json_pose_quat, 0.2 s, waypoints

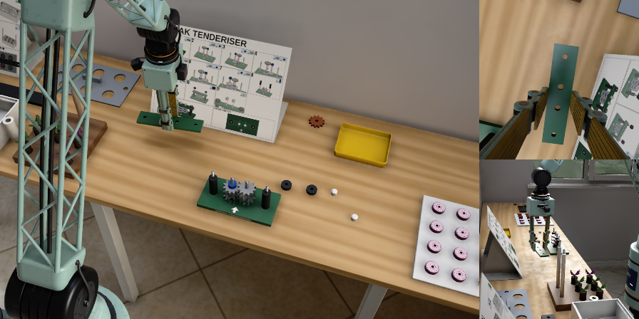R 675 28 122, 1 1 -100, 99 14 1, 43. Base. Camera -312 -502 1265, 61 19 -77, 31 -95 1
{"arm": {"position": [0.675, 0.028, 0.122], "rotation": [0.000, 0.657, 0.754, 0.009], "gripper": 0.043}, "base": [0.000, 0.000, 0.000]}

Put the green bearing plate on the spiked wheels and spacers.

{"arm": {"position": [0.648, -0.022, 0.129], "rotation": [0.002, 0.666, 0.746, 0.000], "gripper": 0.031}}
